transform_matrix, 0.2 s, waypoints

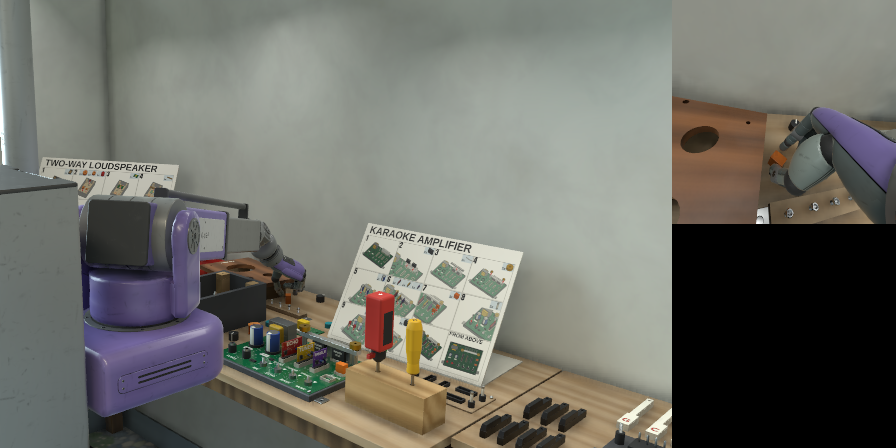R 814 468 33, 17 29 -94, 87 -50 0, 8, tips 15 28 122, 15 67 123, 6 36 87, -9 32 78, -18 32 70. Base. Camera -558 -982 646, 72 67 -21, 69 -73 3
matrix: 0.466 0.868 0.170 0.814 0.817 -0.496 0.294 0.468 0.339 0.002 -0.941 0.033; gripper: 0.008; thumb: 0.015 0.028 0.122; index: 0.015 0.067 0.123; middle: 0.006 0.036 0.087; ring: -0.009 0.032 0.078; little: -0.018 0.032 0.070
base: 0.000 0.000 0.000

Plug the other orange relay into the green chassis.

matrix: 0.472 0.866 0.168 0.813 0.816 -0.501 0.290 0.468 0.336 0.000 -0.942 0.027; gripper: 0.009; thumb: 0.015 0.027 0.122; ring: -0.009 0.031 0.078; little: -0.018 0.033 0.071
